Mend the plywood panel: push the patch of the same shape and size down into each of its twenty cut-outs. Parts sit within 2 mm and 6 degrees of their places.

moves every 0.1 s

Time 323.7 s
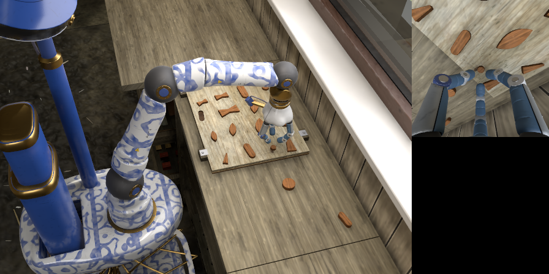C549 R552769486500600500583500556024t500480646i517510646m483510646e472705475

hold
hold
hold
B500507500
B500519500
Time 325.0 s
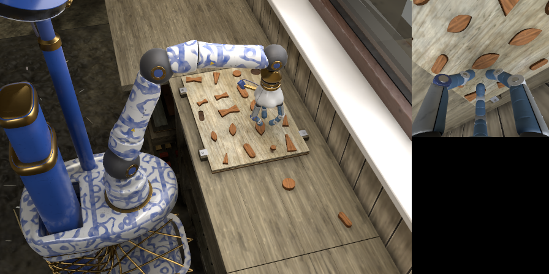C549 R547769504500600500583500556024t500480646i517510646m483510646e467705493

hold
hold
B500494500
B500481500
B500468500
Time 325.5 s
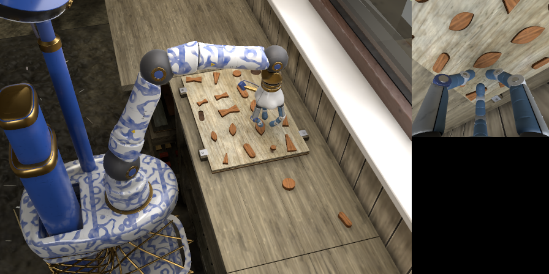C549 R548769503500600500583500556024t500480646i517510646m483510646e468705490

B500461499
B500463499
B500472500
hold
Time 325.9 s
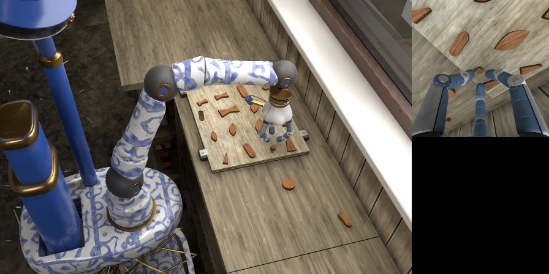C549 R552769486500600500583500556024t500480646i517510646m483510646e472705475

hold
hold
hold
hold
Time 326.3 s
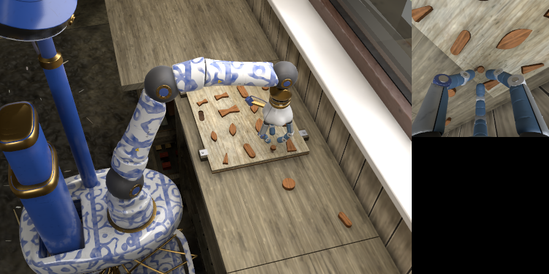C549 R552769486500600500583500556024t500480646i517510646m483510646e472705475

hold
hold
B500504500
B500514500
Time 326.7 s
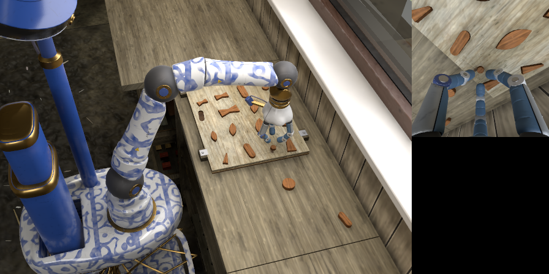C549 R552769487500600500583500556024t500480646i517510646m483510646e472705475

B500526500
B500535499
B500536499
B500530500
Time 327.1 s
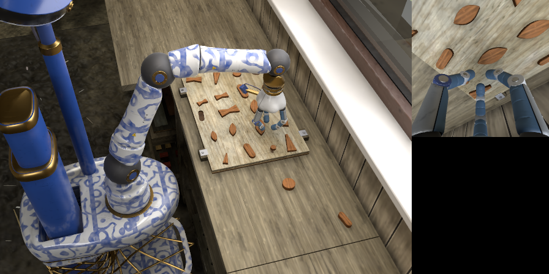C549 R549769499500600500583500556024t500480646i517510646m483510646e469705488

B500517500
hold
hold
hold
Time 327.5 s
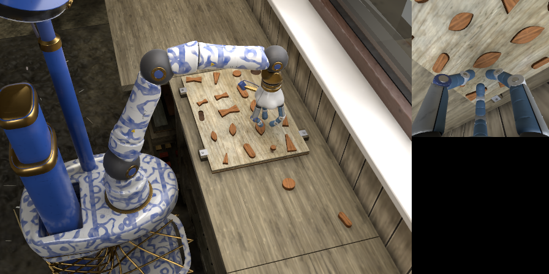C549 R548769503500600500583500556024t500480646i517510646m483510646e468705492

hold
hold
B500499500
B500491500
B500477500
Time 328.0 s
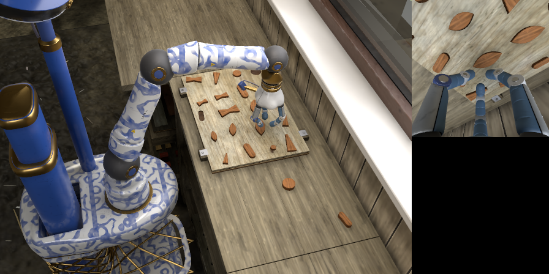C549 R548769502500600500583500556024t500480646i517510646m483510646e468705491

B500464500
B500460500
B500466501
B500479501
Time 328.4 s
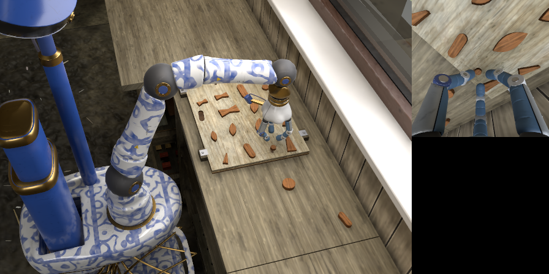C549 R552769488500600500583500556024t500480646i517510646m483510646e472705476

hold
hold
hold
hold
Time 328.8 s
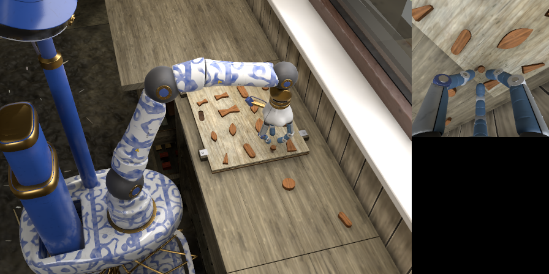C549 R552769485500600500583500556024t500480646i517510646m483510646e472705474

hold
hold
B500503500
B500512500
B500525500
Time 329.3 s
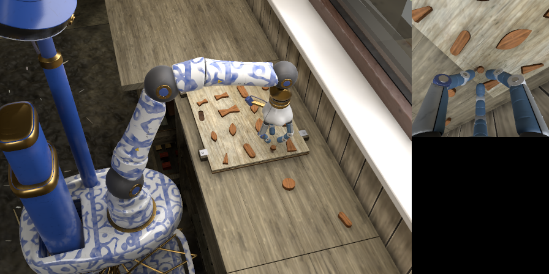C549 R552769487500600500583500556024t500480646i517510646m483510646e472705476

B500534500
B500537500
B500532500
B500521500
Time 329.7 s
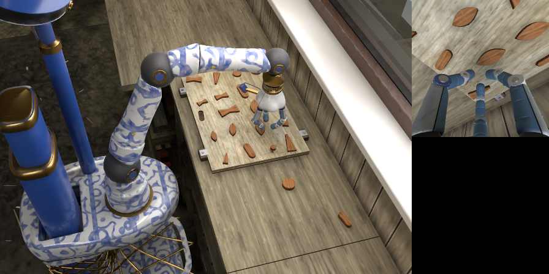C549 R548769500500600500583500556024t500480646i517510646m483510646e468705491

hold
hold
B500500500
B500495500
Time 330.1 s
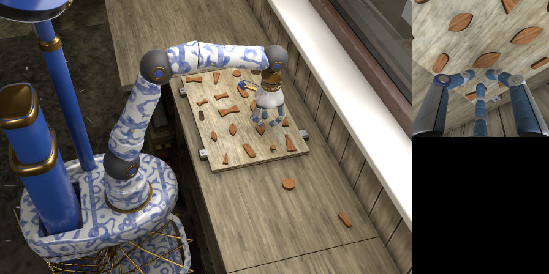C549 R548769503500600500583500556024t500480646i517510646m483510646e468705493

B500482500
B500467500
B500460500
B500462501
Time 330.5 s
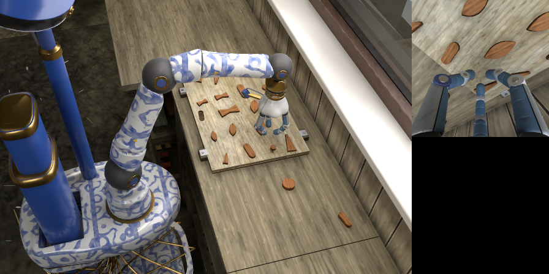C549 R551769492500600500583500556024t500480646i517510646m483510646e471705481

B500472501
B500487500
hold
hold
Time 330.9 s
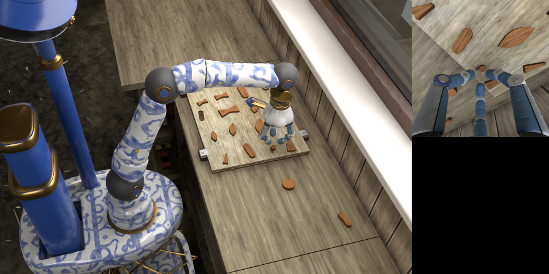C549 R553769485500600500583500556024t500480646i517510646m483510646e473705474

hold
hold
hold
B500504500
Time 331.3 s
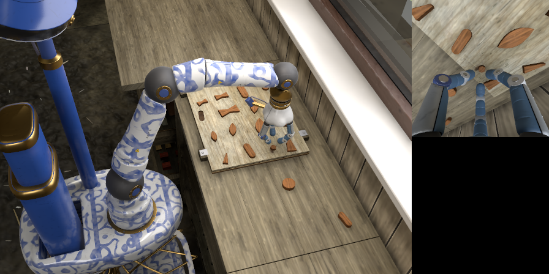C549 R552769485500600500583500556024t500480646i517510646m483510646e472705474

B500514500
B500526500
B500535500
B500538499
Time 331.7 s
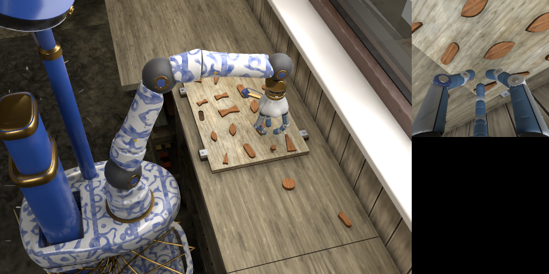C549 R549769497500600500583500556024t500480646i517510646m483510646e470705484

B500533499
B500522500
hold
hold
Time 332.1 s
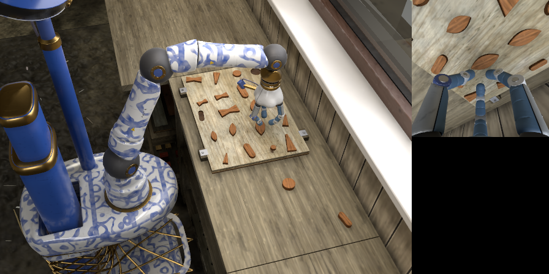C549 R547769504500600500583500556024t500480646i517510646m483510646e467705493

hold
hold
hold
hold
B500498500
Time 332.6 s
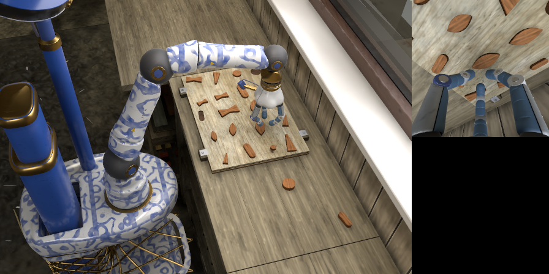C549 R547769504500600500583500556024t500480646i517510646m483510646e467705493

B500489500
B500474500
B500463500
B500460500
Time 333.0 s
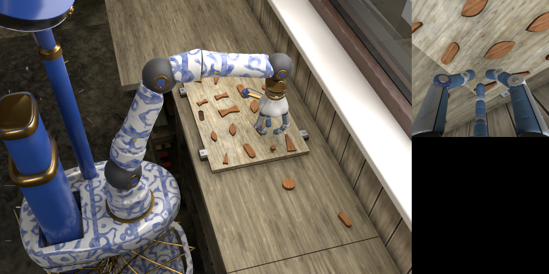C549 R551769492500600500583500556024t500480646i517510646m483510646e470705484

B500467500
B500480500
hold
hold
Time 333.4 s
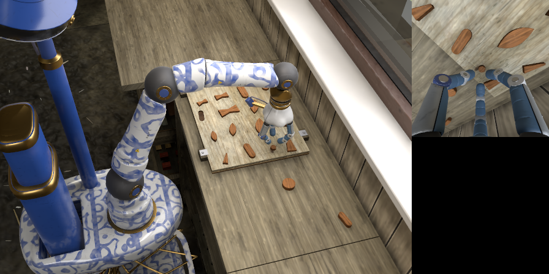C549 R552769485500600500583500556024t500480646i517510646m483510646e472705474

hold
hold
hold
hold
B500504500
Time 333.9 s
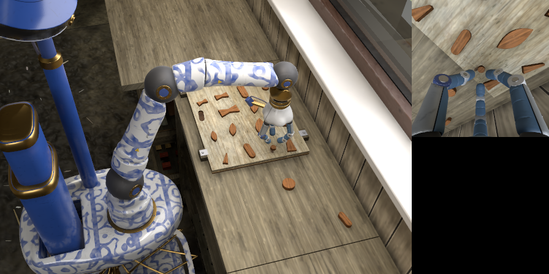C549 R552769486500600500583500556024t500480646i517510646m483510646e472705475

B500514500
B500526500
B500535500
B500537500
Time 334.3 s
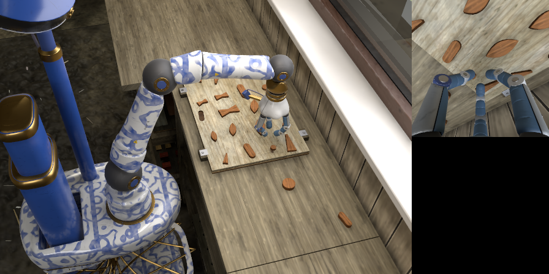C549 R550769493500600500583500556024t500480646i517510646m483510646e470705484

B500531499
B500519499
hold
hold
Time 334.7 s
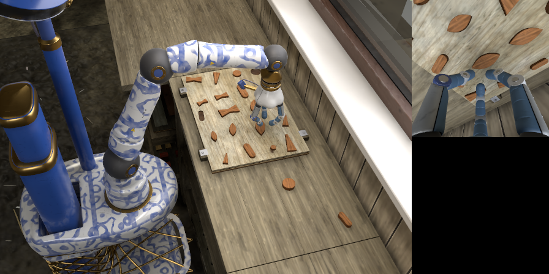C549 R547769504500600500583500556024t500480646i517510646m483510646e467705493

hold
hold
hold
hold
B500497500
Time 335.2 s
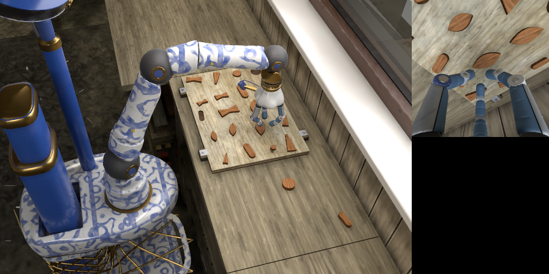C549 R548769503500600500583500556024t500480646i517510646m483510646e468705493

B500486500
B500471500
B500461500
B500461501
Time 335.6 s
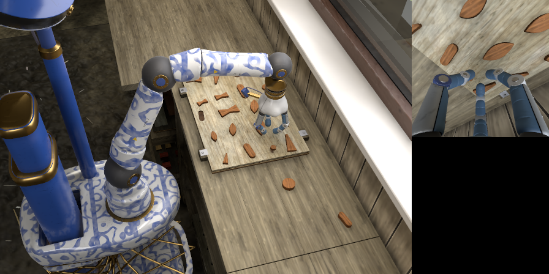C549 R550769493500600500583500556024t500480646i517510646m483510646e470705482

B500470501
B500485500
hold
hold
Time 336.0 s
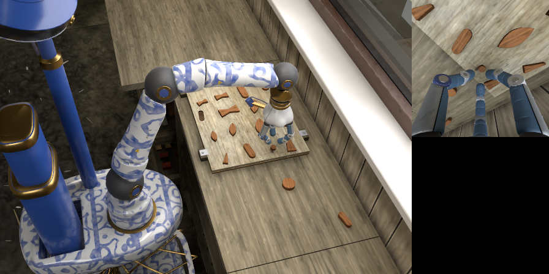C549 R552769485500600500583500556024t500480646i517510646m483510646e472705474

hold
hold
hold
B500502500
B500511500
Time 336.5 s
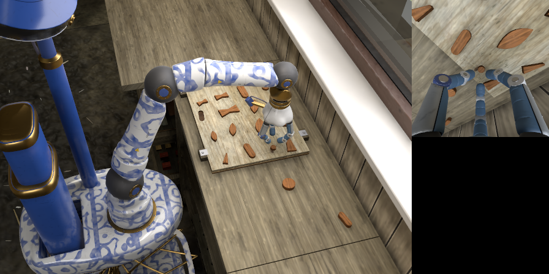C549 R552769486500600500583500556024t500480646i517510646m483510646e472705475

B500524500
B500534500
B500537501
B500532501
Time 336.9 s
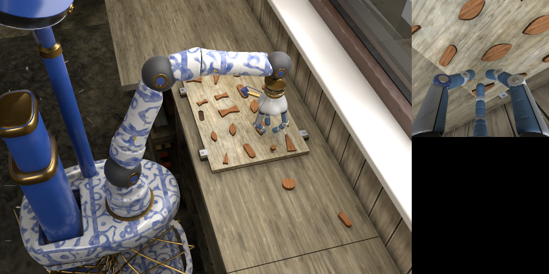C549 R549769498500600500583500556024t500480646i517510646m483510646e469705487

B500521500
hold
hold
B500500500
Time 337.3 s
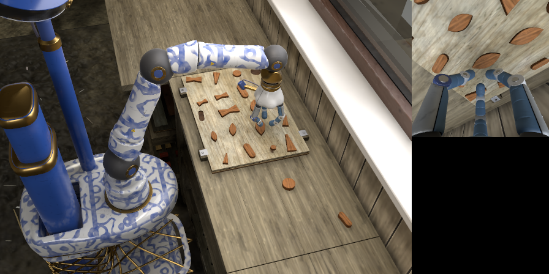C549 R547769504500600500583500556024t500480646i517510646m483510646e468705492

B500495500
B500482500
B500467500
B500460500
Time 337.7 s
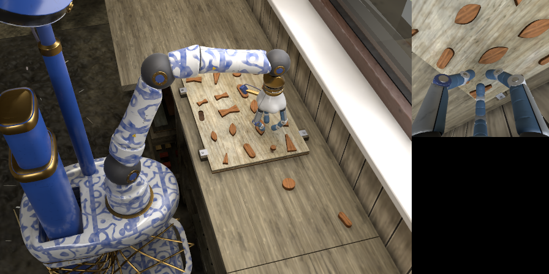C549 R549769497500600500583500556024t500480646i517510646m483510646e469705485

B500463500
B500474500
B500489500
hold
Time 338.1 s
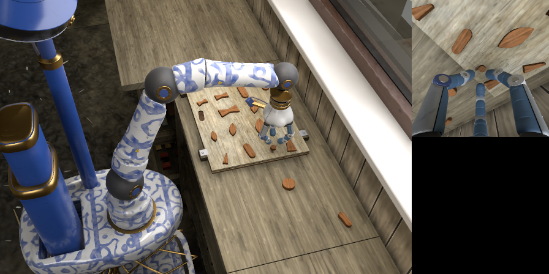C549 R553769485500600501583500556024t500480646i517510646m483510646e472705474

hold
hold
hold
hold
B500501500
